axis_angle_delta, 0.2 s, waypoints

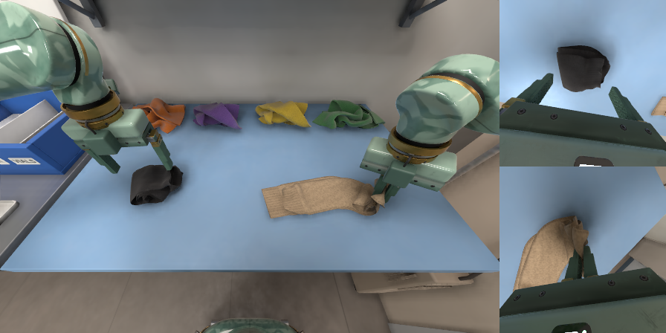R 423 -281 855, -11 -16 -98, -61 -77 19, 6. L 476 236 890, 0 -1 -100, 8 -100 1, 105. Base. Head 0 50. Camera 241 0 1166, 64 0 -77, 0 -100 0

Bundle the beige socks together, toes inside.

right position: 1.0 1.0 0.5; rotation: -0.77 0.64 0.00 7.8; gripper: 0.3
left position: 0.0 -0.1 0.0; rotation: -0.91 0.41 -0.01 0.1
base: 0.0 0.0 0.0
head: 0.0 -0.6
